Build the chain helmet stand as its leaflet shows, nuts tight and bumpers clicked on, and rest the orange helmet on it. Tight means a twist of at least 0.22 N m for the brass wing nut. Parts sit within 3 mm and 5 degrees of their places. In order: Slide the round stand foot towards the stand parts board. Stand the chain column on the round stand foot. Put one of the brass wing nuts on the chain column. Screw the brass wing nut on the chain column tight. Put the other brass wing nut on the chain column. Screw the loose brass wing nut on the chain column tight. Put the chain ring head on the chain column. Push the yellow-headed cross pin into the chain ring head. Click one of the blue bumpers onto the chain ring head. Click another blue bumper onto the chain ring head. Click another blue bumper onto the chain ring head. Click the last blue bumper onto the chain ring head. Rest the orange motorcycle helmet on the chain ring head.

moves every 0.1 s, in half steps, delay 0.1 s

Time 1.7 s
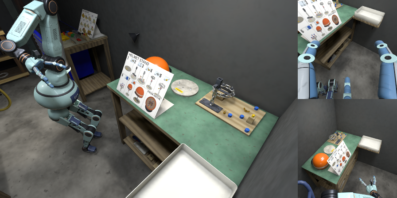C541 R366619434579557476450536421142t500418647i571541647m429541647e342547523

hold
R500496500
R500484500e498484500
R500468500e498466500
R502458500e498458500
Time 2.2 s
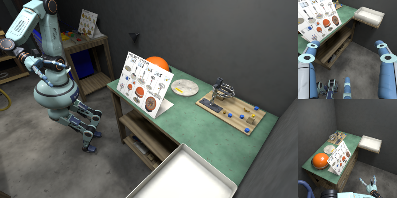C541 R366615434579557476450536421142t500418647i571541647m429541647e342543523

R502448500e500458506
R502448500e500458504
R502454500e498454500
R502458500500500498500e498452496
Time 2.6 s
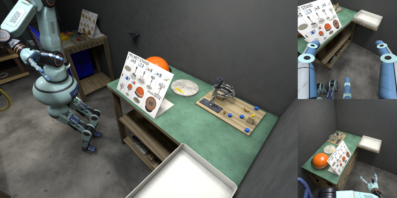C541 R366604434579557476450536421142t500418647i571541647m429541647e342533524

R500460500e496452496
R500458500e496452498
R500460500e496450498
R500468500e494450494
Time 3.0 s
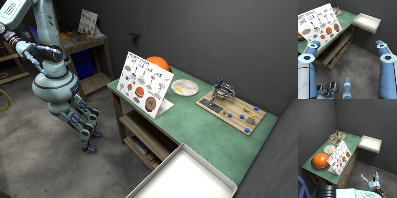C541 R366594434579556476450536421142t500418647i571541647m429541647e341523524

R500478500500500502500e492454490
R498492500
R498502500
hold
